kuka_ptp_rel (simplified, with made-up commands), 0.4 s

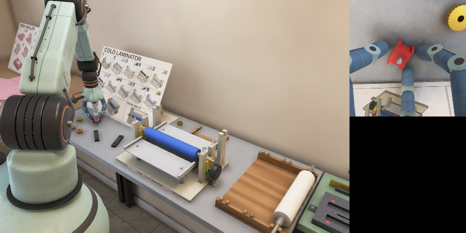R joints -44 48 88 -8 39 -8, 380 397 19, 0 0 -100, 53 85 0, 36, tips 0 -36 147, 18 10 147, -18 11 147. Torso joints 279. Base. Camera -254 -571 644, 67 55 -49, 63 -77 0

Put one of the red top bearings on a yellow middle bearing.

GRIP(22.8)
SET_thumb({thumb_x 0.0, thumb_y 10.9, thumb_z -0.1})
SET_index({index_x -5.5, index_y -2.9, index_z -0.1})
SET_middle({middle_x 5.4, middle_y -2.8, middle_z 0.6})
